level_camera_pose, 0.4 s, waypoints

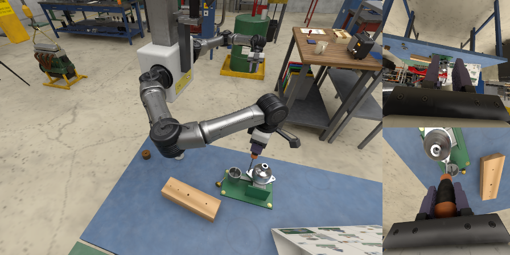R 234 508 427, 0 100 0, -55 0 -84, 29. L 387 530 1084, -15 82 -56, 97 1 -25, 26. Base. Camera 787, -2 69 73, 100 2 0
R558627357500600500445500416029 L597632521485582444597501475026 B500500500

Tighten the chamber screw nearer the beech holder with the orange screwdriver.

R559627357500600499539499408000
